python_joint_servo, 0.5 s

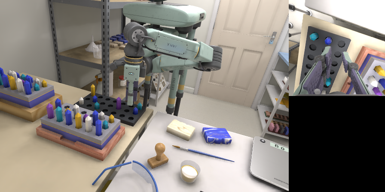R joints -78 108 64 117 62 103 23, 589 96 998, 1 0 -100, 93 36 1, 25. Torso joints 602. Base. Camera 1185 398 1370, -82 -34 -47, -42 90 9
arm.servo_j([-1.366, 1.879, 1.121, 2.045, 1.085, 1.799, 0.396])
arm.gripper.move(0.025)
torso.move(0.602)
base.move(0.000, 0.000, 0.000)

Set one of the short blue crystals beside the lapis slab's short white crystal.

arm.servo_j([-1.463, 1.847, 1.128, 2.159, 1.087, 1.763, 0.288])
